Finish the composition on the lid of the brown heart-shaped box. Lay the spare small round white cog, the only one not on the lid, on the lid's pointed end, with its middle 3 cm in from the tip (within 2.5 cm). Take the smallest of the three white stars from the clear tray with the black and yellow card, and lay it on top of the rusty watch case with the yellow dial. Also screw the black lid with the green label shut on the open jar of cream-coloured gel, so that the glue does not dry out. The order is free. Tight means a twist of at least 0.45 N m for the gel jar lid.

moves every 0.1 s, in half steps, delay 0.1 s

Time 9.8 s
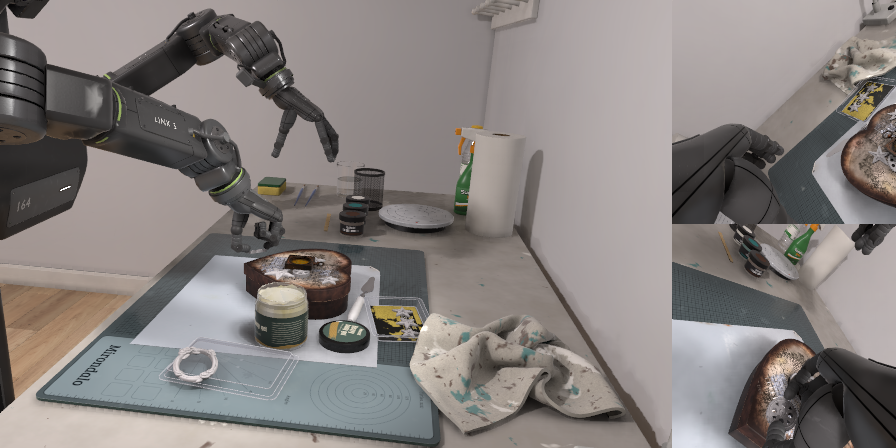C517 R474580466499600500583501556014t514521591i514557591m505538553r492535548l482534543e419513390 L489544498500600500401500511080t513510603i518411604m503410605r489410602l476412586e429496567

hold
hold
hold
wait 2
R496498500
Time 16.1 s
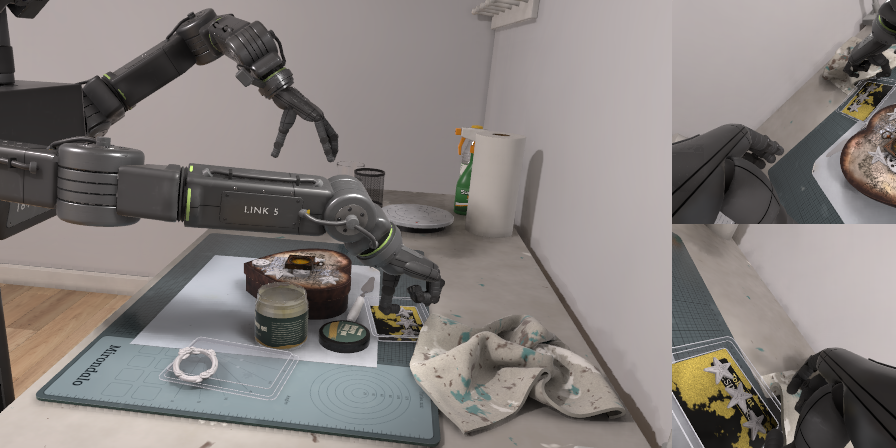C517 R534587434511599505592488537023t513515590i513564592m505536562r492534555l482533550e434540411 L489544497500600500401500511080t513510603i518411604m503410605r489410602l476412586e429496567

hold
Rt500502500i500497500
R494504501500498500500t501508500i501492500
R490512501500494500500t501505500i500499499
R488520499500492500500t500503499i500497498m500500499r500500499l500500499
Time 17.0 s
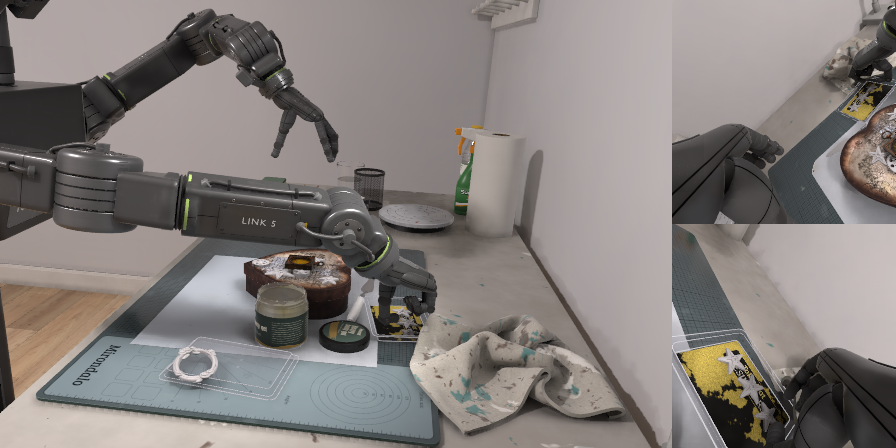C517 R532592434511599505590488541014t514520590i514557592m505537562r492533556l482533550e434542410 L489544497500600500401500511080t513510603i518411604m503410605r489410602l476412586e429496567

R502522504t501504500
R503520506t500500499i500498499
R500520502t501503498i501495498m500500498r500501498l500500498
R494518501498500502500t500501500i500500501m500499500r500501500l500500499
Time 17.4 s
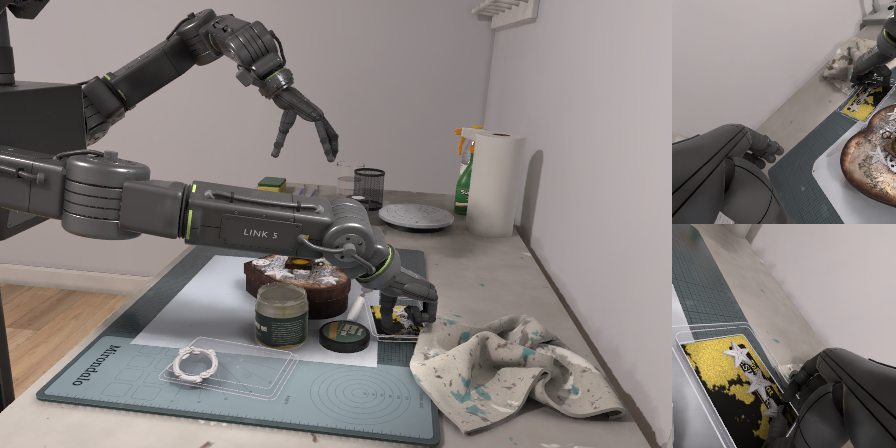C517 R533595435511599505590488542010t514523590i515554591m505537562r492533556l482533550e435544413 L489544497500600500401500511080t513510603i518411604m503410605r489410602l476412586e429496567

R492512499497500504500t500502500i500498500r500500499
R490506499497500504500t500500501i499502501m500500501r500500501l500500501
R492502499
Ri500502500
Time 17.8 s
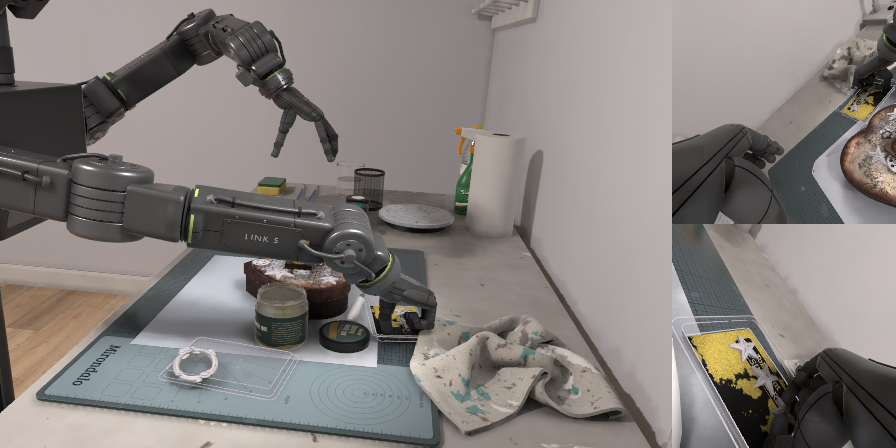C517 R533598435509600504590490542006t514526589i515553591m505536562r492534555l482533550e435546416 L489544498500600500401500511080t513510603i518411604m503410605r489410602l476412586e429496567

hold
Rt500498502
Rt500497502
Rt500503501i500495500
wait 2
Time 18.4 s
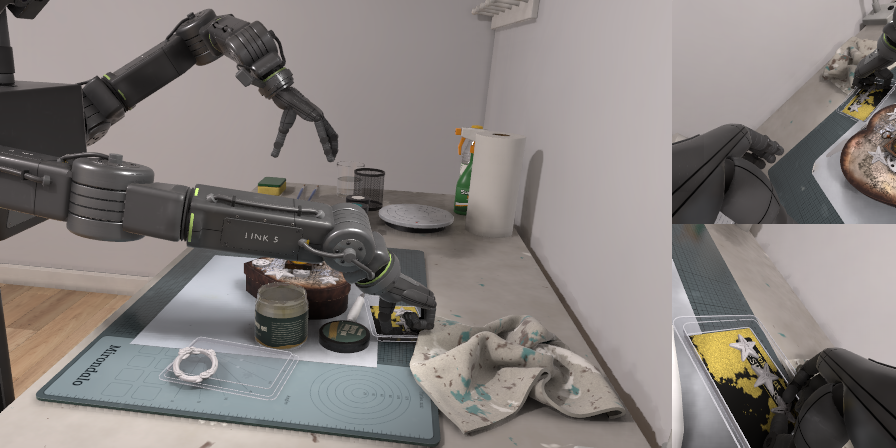C517 R533598434508600504590491542004t514528590i515552592m505537562r492534556l482533550e435546416 L489544498500600500401500511080t513510603i518411604m503410605r489410602l476412586e429496567

Rt500497501i500499500
Rt501501499i501496498r500500499l500500499
Rt501505498i502493497m500500497r500500497l501500498
Rt501507497i502491496
Rl501500498
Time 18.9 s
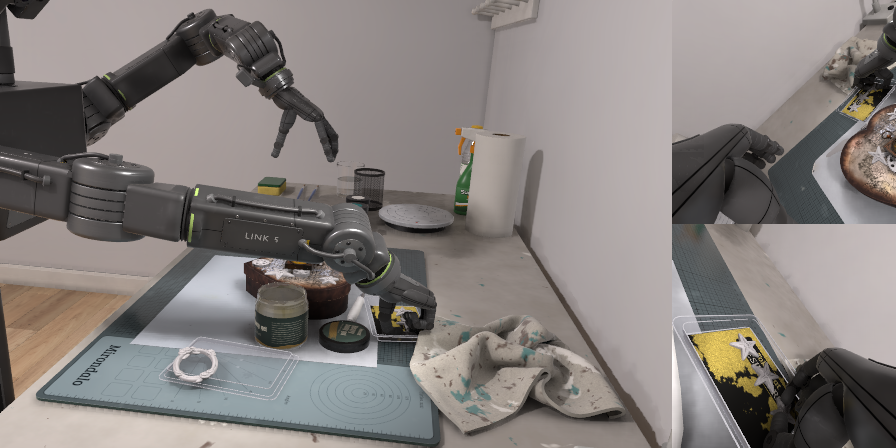C517 R533598434508600504590491542004t515528590i516551592m505537561r492534554l482533549e435546416 L489544498500600500401500511080t513510603i518411604m503410605r489410602l476412586e429496567

Rt501508497m500500497r500500498l500500498
Rr500500498
Ri501490495m500500497r500500498l500500498
hold
Rm500500498r500500498l501501498
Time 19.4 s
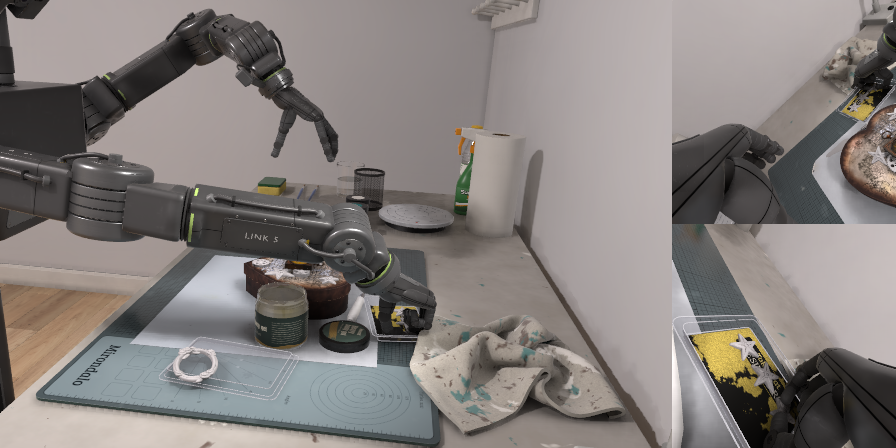C517 R533597434508600504590491542003t515528590i515551592m505537556r492534551l482533546e435546416 L489544498500600500401500511080t513510603i518411604m503410605r489410602l476412586e429496567

hold
R496500500m500500498r499500498l500501498
R496494500
R496486500
R496476500m500501499r500501499l500501499
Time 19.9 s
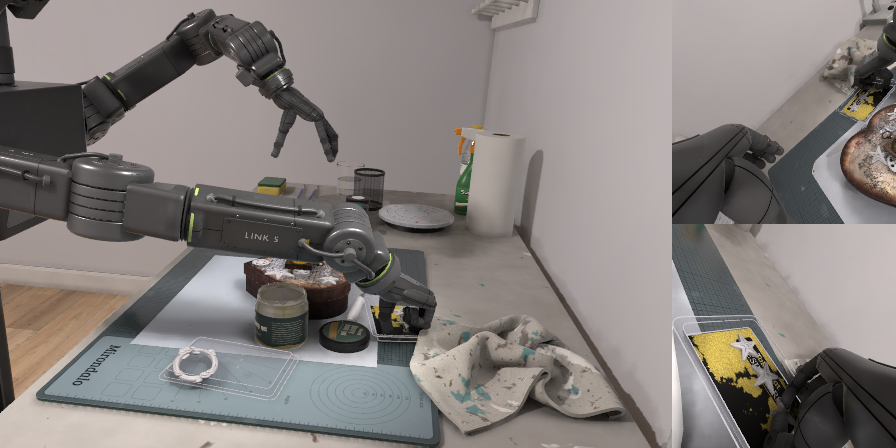C517 R533597434508600504590491542003t515528590i515550592m505537554r491534549l482534544e435546416 L489544498500600500401500511080t513510603i518411604m503410605r489410602l476412586e429496567

R496464500
R494444501500500500500
R494424501
R494406501t501509496r500501499
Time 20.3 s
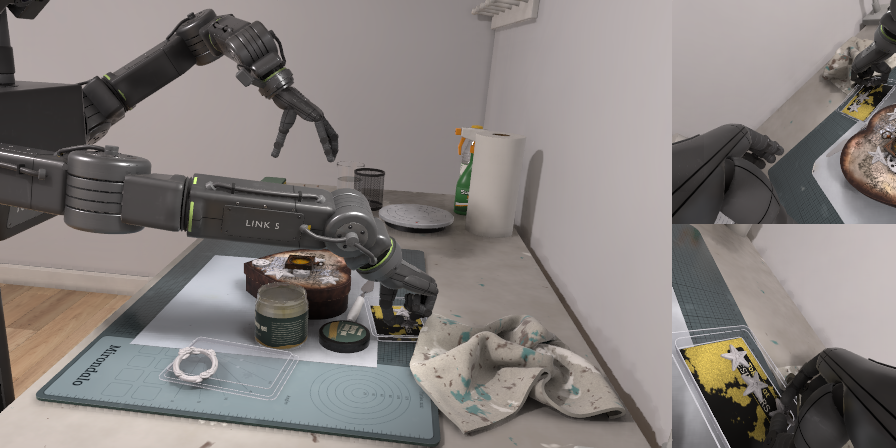C517 R533591434508600504590491542004t515527591i515550592m505538553r492535548l482535543e435543414 L489544497500600500401500511080t513510603i518411604m503410605r489410602l476412586e429496567

R489400505
R470416520500500502500e486438466
R446438535499500504500e477438444
R420466552e467434432
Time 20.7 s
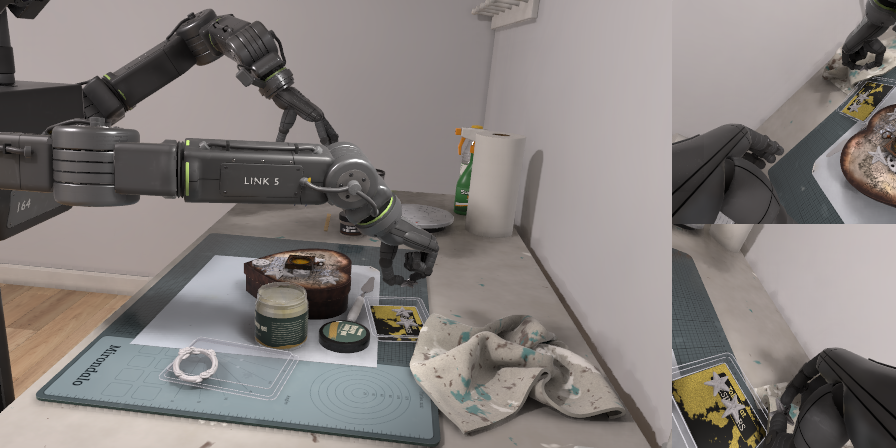C517 R531576436508600503590491542004t515527591i515550592m505538553r492536547l482535543e434534411 L489544498500600500401500511080t513510603i518411604m503410605r489410602l476412586e429496567

R401486565499500506500
R392496570499500506500
R388500574499500508500
R388500574497500508500
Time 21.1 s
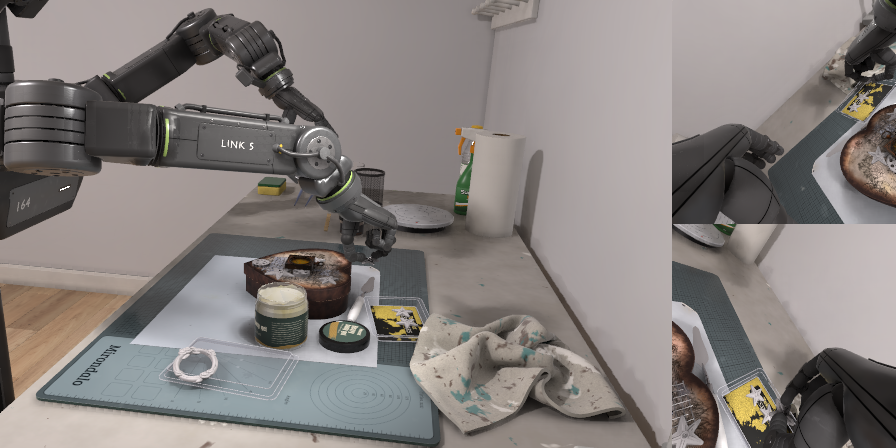C517 R516574446506600502591494542004t515527591i515550592m505538553r492536547l482535543e428523400 L489544497500600500401500511080t513510603i518411604m503410605r489410602l476412586e429496567

R389500576497500508500e479450491
R392500574497498508500e484454500
R402504569e489462505
R428516549
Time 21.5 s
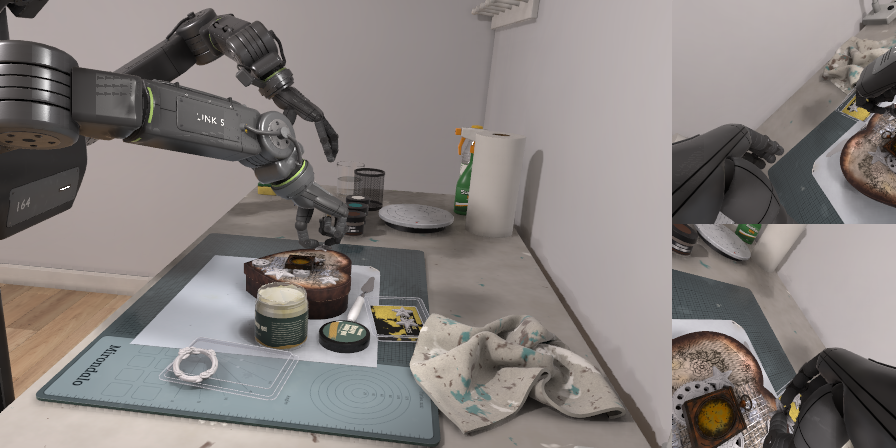C517 R498574458502600500591498542004t515527591i515550592m505538553r492536547l482535543e424515397 L489544497500600500401500511080t513510603i518411604m503410605r489410602l476412586e429496567

R457528529500500504500
R479526513
hold
hold
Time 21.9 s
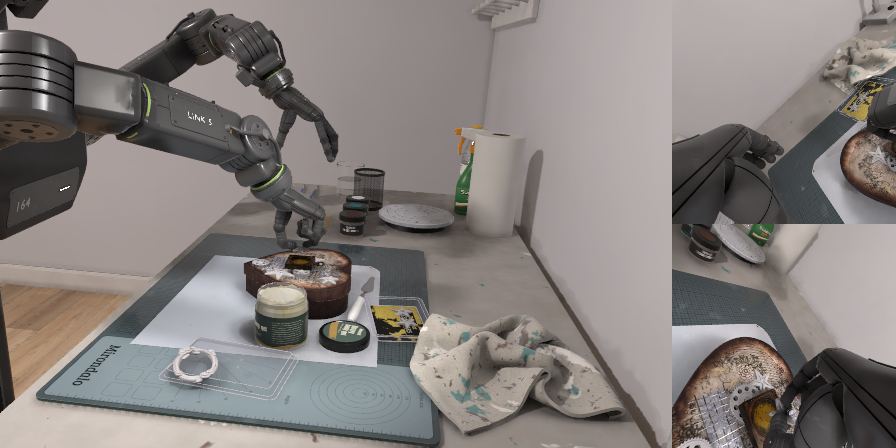C517 R491577463501600500591499542004t515527591i515550592m505538553r492536547l482535543e423513397 L489544497500600500401500511080t513510603i518411604m503410605r489410602l476412586e429496567

hold
hold
hold
R500508502
R502516504
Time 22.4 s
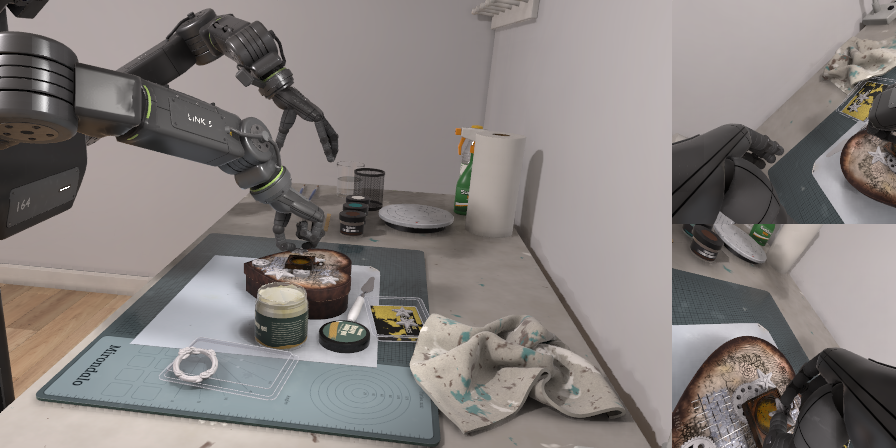C517 R491578463500600500591500542004t515527591i515550592m505538553r492536547l482535543e424513397 L489544497500600500401500511080t513510603i518411604m503410605r489410602l476412586e429496567

R502522504
R502522504
hold
hold
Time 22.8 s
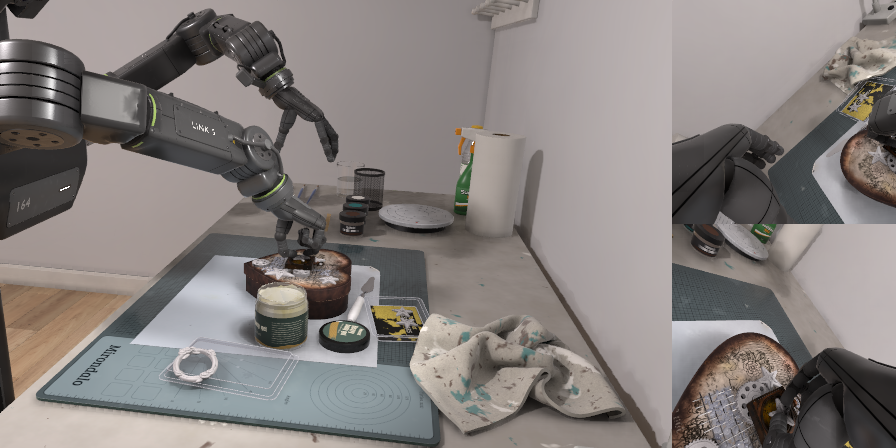C517 R492581464500600500591500542004t515527591i515550592m505538553r492536547l482535543e425515398 L489544498500600500401500511080t513510603i518411604m503410605r489410602l476412586e429496567

R498502500
hold
hold
hold
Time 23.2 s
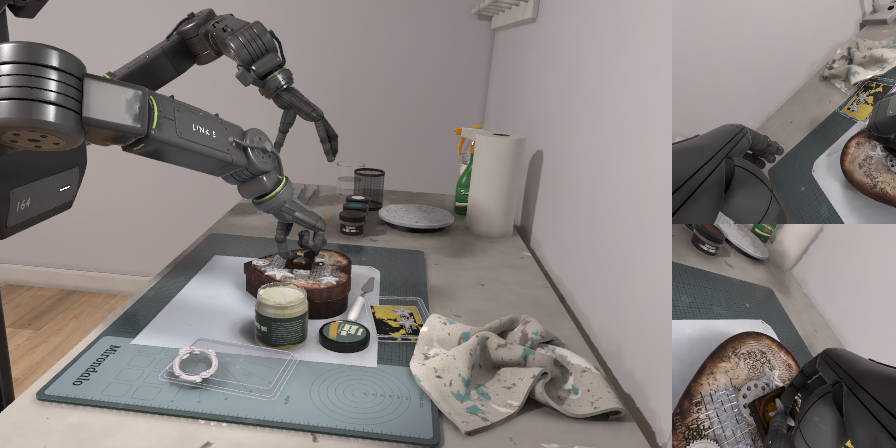C517 R492582464500600500591500542004t515527591i515550592m505538553r492536547l482535543e425515398 L489544498500600500401500511080t513510603i518411604m503410605r489410602l476412586e429496567

Rt500507497i501493497
Rt500503499i500498499
Rt500499500i500501500
Rt500498500
Rt500497500i500502500
Rt500497500i500503500
Rt500494501i499507500m500500501r500500501l500499501
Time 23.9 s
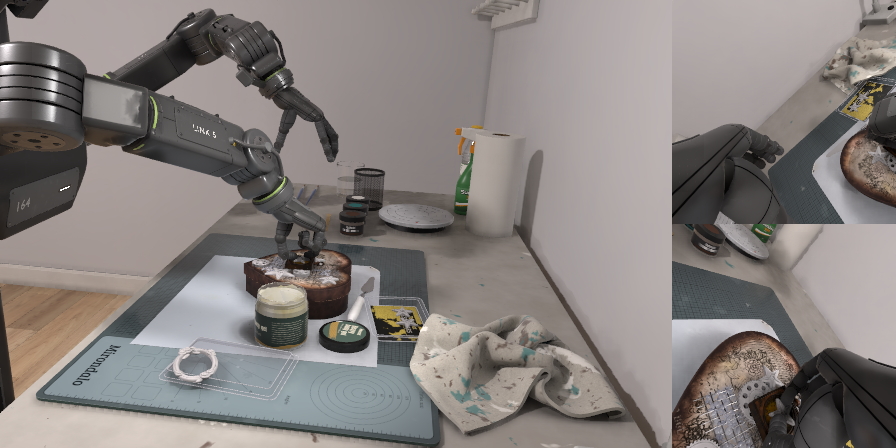C517 R492582464500600500591500542006t515526591i515551591m505538553r492536547l482535543e425515398 L489544498500600500401500511080t513510603i518411604m503410605r489410602l476412586e429496567

Rt500494501i499507500m500499505r500498503
Rt499496500i499506500m500500505r500499505l500498504
Ri499502500m500500505r500499503l500499503
Ri500499500m500500505r500500502
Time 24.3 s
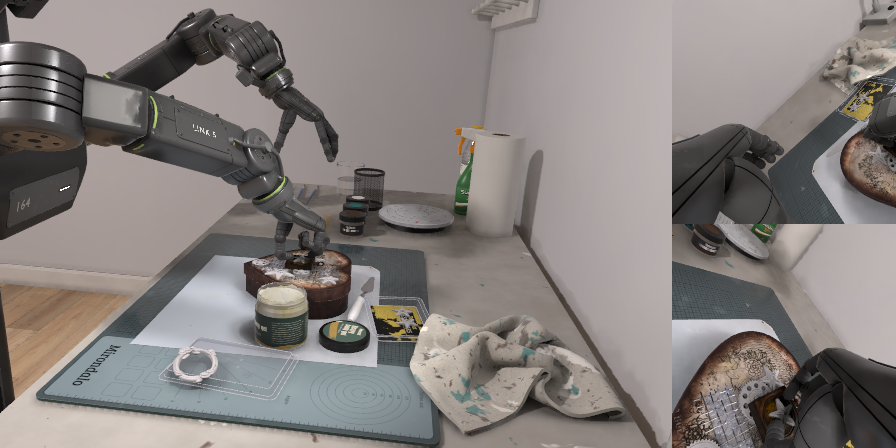C517 R492582464500600500591500542015t514520591i514558591m505537558r492534551l482533545e425515398 L489544498500600500401500511080t513510603i518411604m503410605r489410602l476412586e429496567

Rt500501499r500500504l501500504
Rt501505499i501496499m500499501r500500503l501500503
Rt501509497i501493497m500500497r500501499l501500500
Ri501493497m500500497r500500498
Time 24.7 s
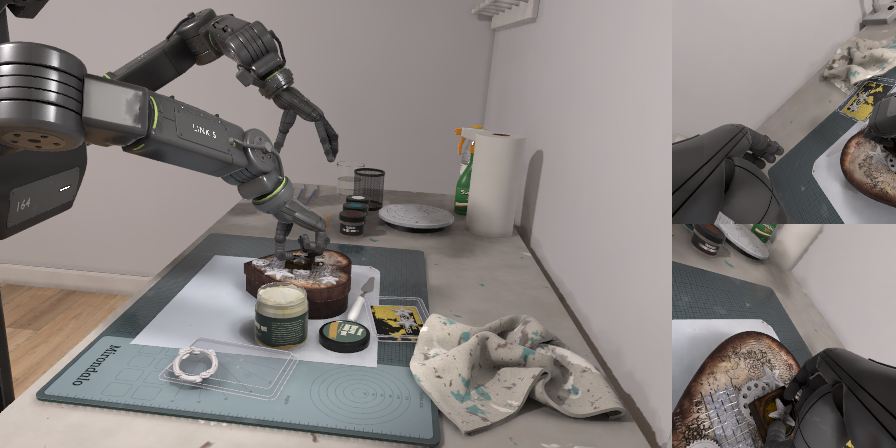C517 R492582464500600500591500542013t514521590i514557591m505537562r492534554l482533549e425515398 L489544498500600500401500511080t513510603i518411604m503410605r489410602l476412586e429496567

Rt499498501i499503501m500500502r500500502l500500501
Rt499495502m500500502r500500502
Rm500500502r500500502
R498488500t499493501i499506501m500500501r500500501
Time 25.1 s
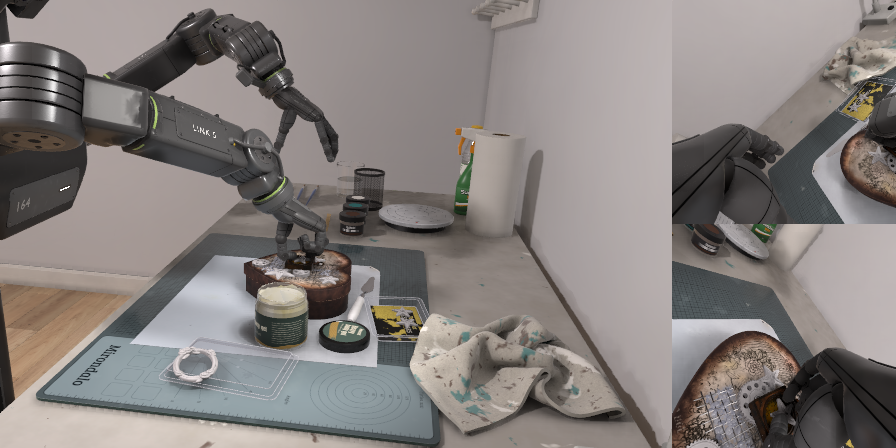C517 R492582464500600500591500542009t514525590i515555591m505536561r492534554l482533549e425515398 L489544498500600500401500511080t513510603i518411604m503410605r489410602l476412586e429496567

R500470498t499489501i499510501
R501450494500502500500t499486503i499515503
R506432483500508500500t499485508i499517509e486468498
R514434468500524500500t499485512i499518513
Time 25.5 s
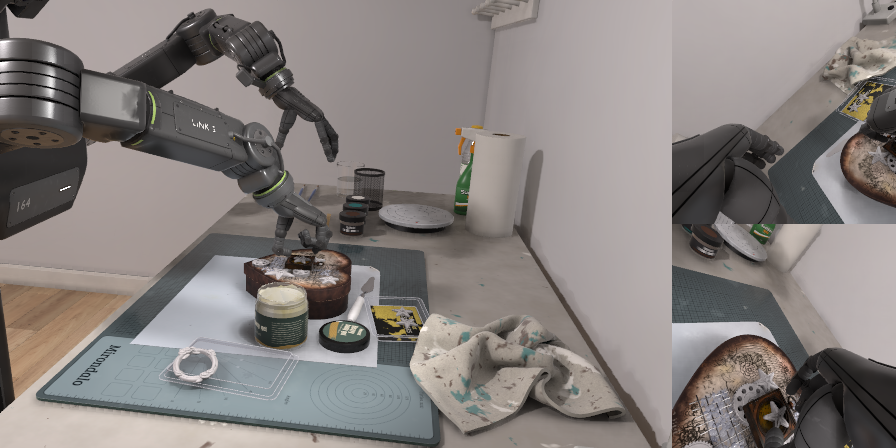C517 R492578464500600500591500542025t513513592i513566593m505536562r492534555l482533550e424514398 L489544498500600500401500511080t513510603i518411604m503410605r489410602l476412586e429496567

R526454446498550500500t501483510i500513509
R534476429500570500500t501487505i500507503
R538490421500582500500t500493500i500504499
R540498416500586500500t499496499i500503499e507486523
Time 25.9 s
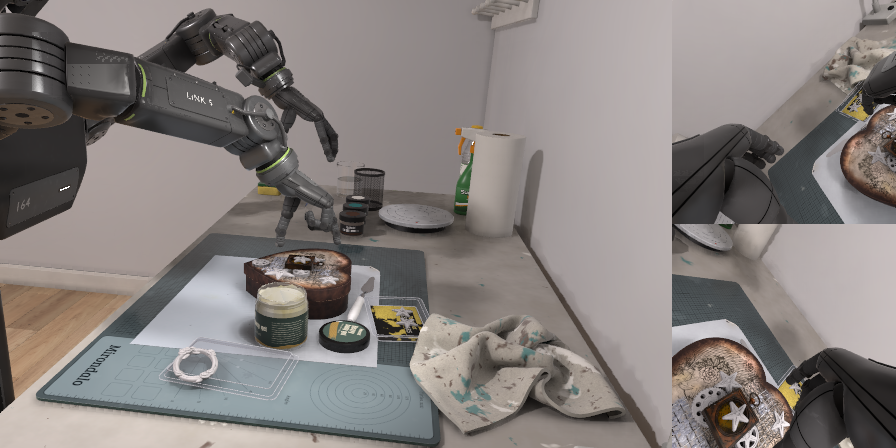C517 R496570456500600500598500521056t513493604i513586605m505536562r492534555l482533550e422508398 L489544498500600500401500511080t513510603i518411604m503410605r489410602l476412586e429496567

R540498414498588498500
R540498414498590498500
R540498414498590498500
R537504421498582500500
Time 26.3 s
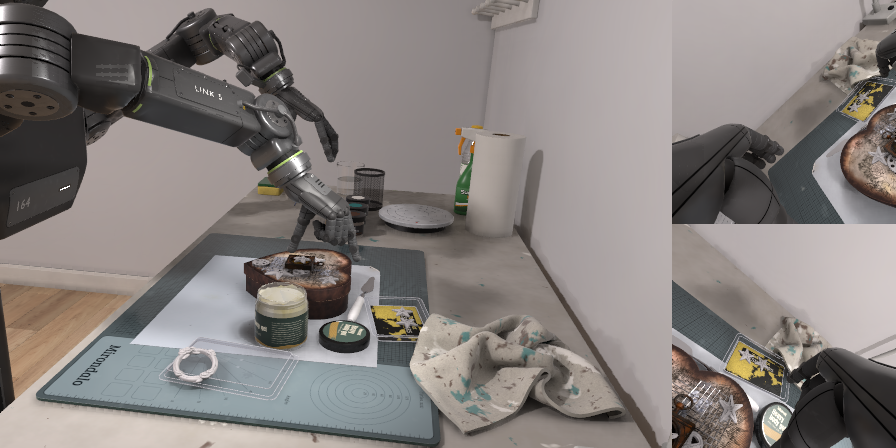C517 R502570443500600501596501473060t512489603i512587604m505536562r492534555l482533550e423507401 L489544497500600500401500511080t513510603i518411604m503410605r489410602l476412586e429496567

R532514432498568500500e525520537
R524526449498548498500e522522530
R516540466e519526520
R507540479
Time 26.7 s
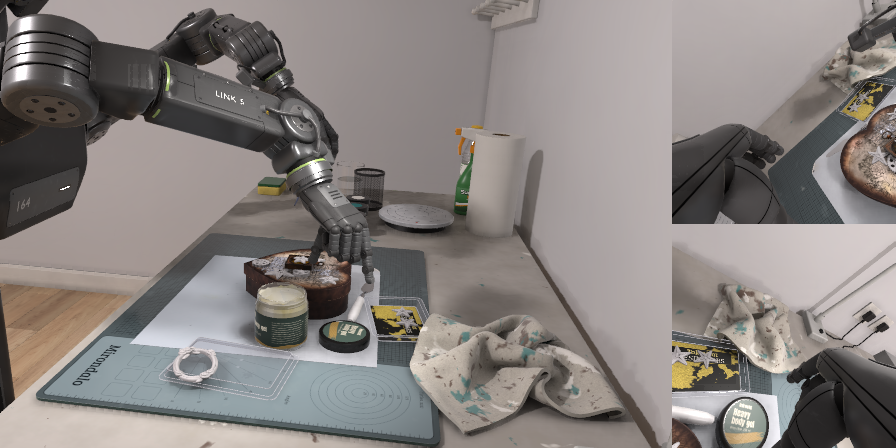C517 R508572431499600501577501437060t512489603i513587604m505536562r492534555l482533550e426509406 L489544497500600500401500511080t513510603i518411604m503410605r489410602l476412586e429496567

hold
hold
hold
hold
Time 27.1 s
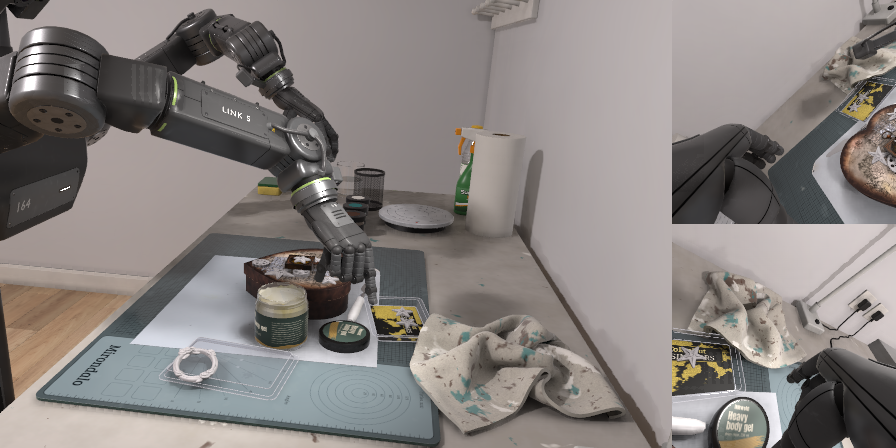C517 R509577428500600500574500433060t512489603i513587604m505536562r492534555l482533550e428512407 L489544497500600500401500511080t513510603i518411604m503410605r489410602l476412586e429496567

hold
Ri501502500m500500504
Ri504502500m499504519
Ri506501500m499524537
Ri506501500m499544537
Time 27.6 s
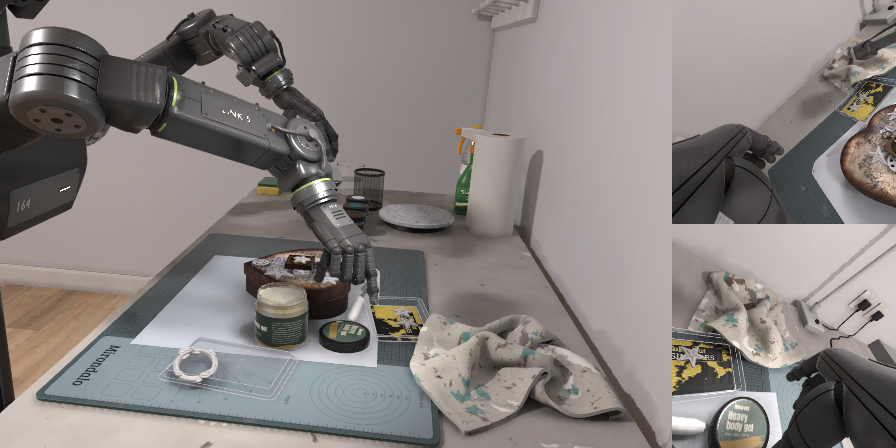C517 R509577428500600500574500433061t512489603i515589604m505537575r492534555l482533550e428512407 L489544498500600500401500511080t513510603i518411604m503410605r489410602l476412586e429496567

Ri504500500m501544522
Rm501532506
Rm501515500
hold
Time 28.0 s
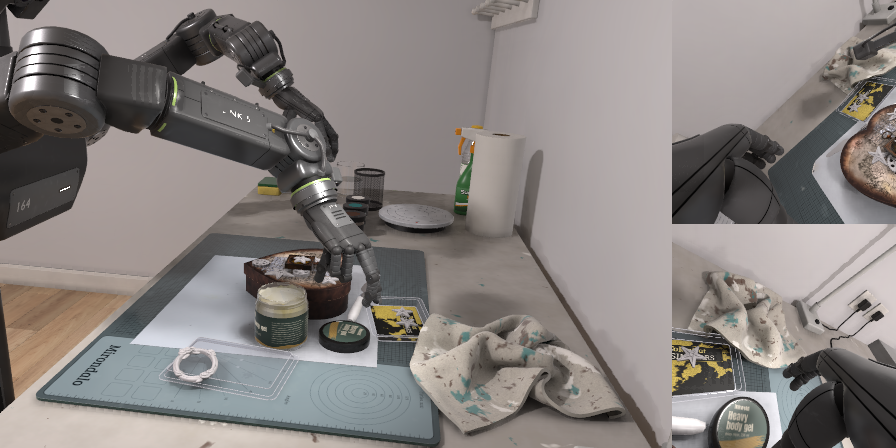C517 R509577428500600500574500433081t512489603i520589604m505586605r492534555l482533550e428512407 L489544498500600500401500511080t513510603i518411604m503410605r489410602l476412586e429496567

R498502500
R498520500m500501500
R498542500
R498562500e516544498
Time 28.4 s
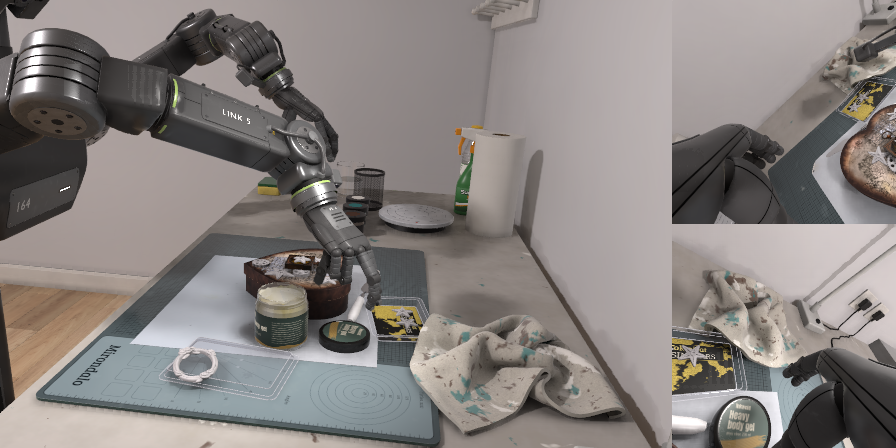C517 R509578428500600500574500433081t512489603i520589604m505589605r492534555l482533550e428512407 L489544498500600500401500511080t513510603i518411604m503410605r489410602l476412586e429496567

R498570500e518552498
R498562500
R498550500500500500500
R496538500
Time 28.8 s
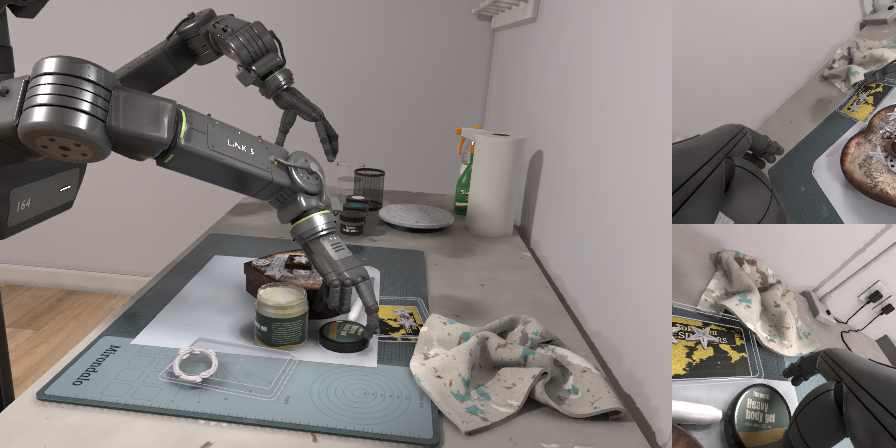C517 R510589428500600500574500433081t512489603i520589604m505589605r492534555l482533550e430519406 L489544497500600500401500511080t513510603i518411604m503410605r489410602l476412586e429496567

R496532500
R498520500
hold
hold
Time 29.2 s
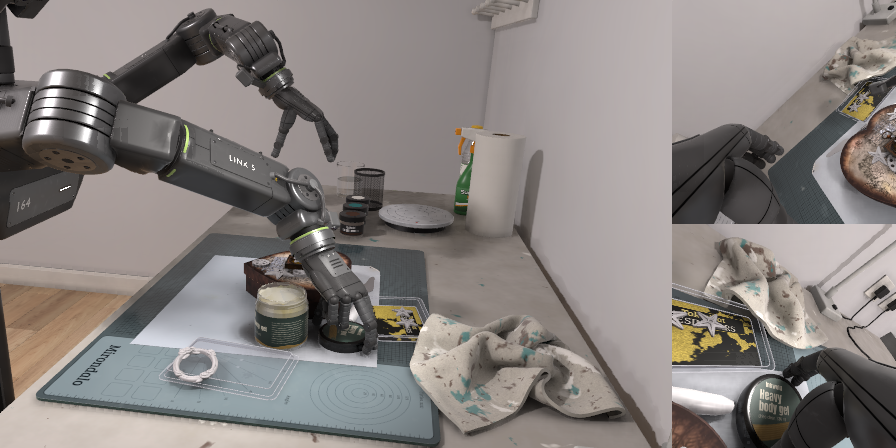C517 R509594428500600500574500433081t512489603i520589604m505589605r492534555l482533550e431522407 L489544497500600500401500511080t513510603i518411604m503410605r489410602l476412586e429496567

hold
Rt500503501i500494501m500497500
Rt500505501i500491501m500495500
Rm500495500
Rt500504500i500494500m500494500
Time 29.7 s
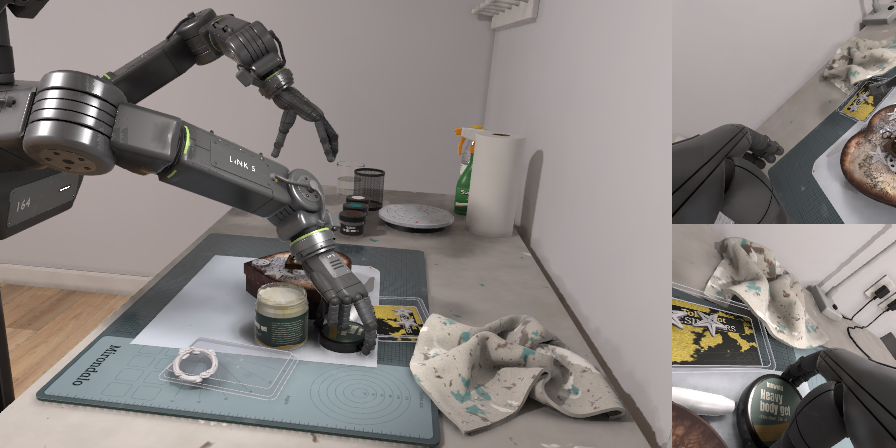C517 R509594428500600500574500433079t512493604i520582605m505587605r492534555l482533550e431522407 L489544498500600500401500511080t513510603i518411604m503410605r489410602l476412586e429496567

Rt500506500i500495500m500494500
Rt500506500i500494500m500494500
Rt500501500i500499500m500494500
Rm500494500
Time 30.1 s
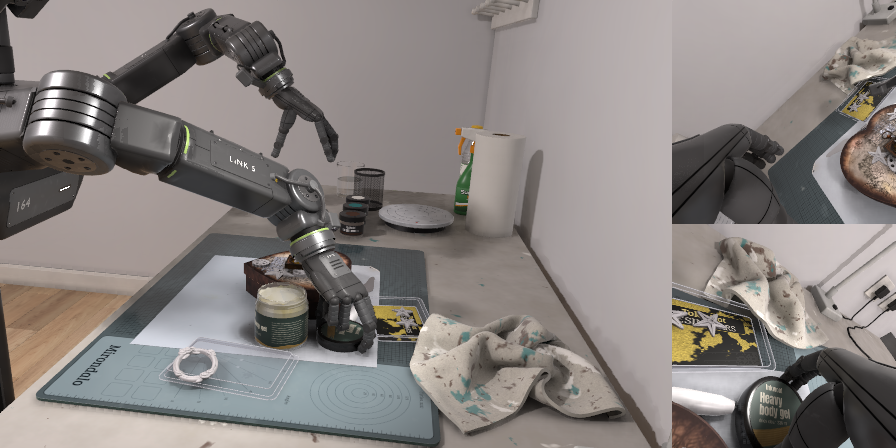C517 R509594428500600500574500433070t512497604i520578605m505580605r492534555l482533550e431522407 L489544498500600500401500511080t513510603i518411604m503410605r489410602l476412586e429496567

Rm500494500
Rt500505501i500498501m500499501
Rt500519501i499491500m500494500r500500499l500500499
Rt501534499i499485500m500488499r500500497l500500498
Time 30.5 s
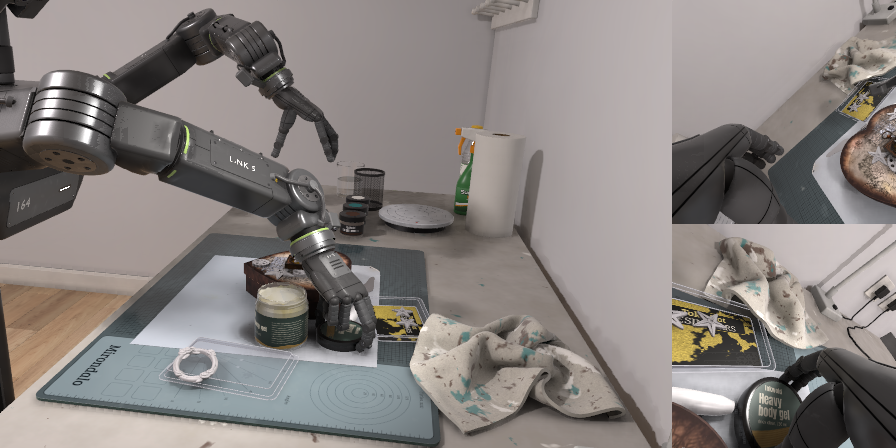C517 R509594428500600500574500433069t513496604i520578605m505577605r492534555l482533550e431522407 L489544498500600500401500511080t513510603i518411604m503410605r489410602l476412586e429496567

Rt502542495i498479499m500481497
Rl501500498
Ri498479499m500480497r500500498l501500498
Ri498478499r500500498
